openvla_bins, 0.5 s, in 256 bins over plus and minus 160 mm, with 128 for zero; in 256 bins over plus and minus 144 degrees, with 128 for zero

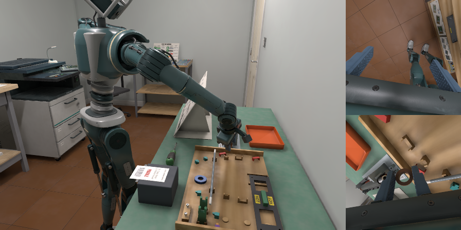R 237 119 979, 24 60 77, -57 72 -38, 33. L -265 -332 1631, 1 94 35, 62 27 -73, 110. Base. Camera 532, -1 -94 -35

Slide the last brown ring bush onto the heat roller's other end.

137 108 162 131 149 160 0 128 128 128 128 128 128 255 128 128 128
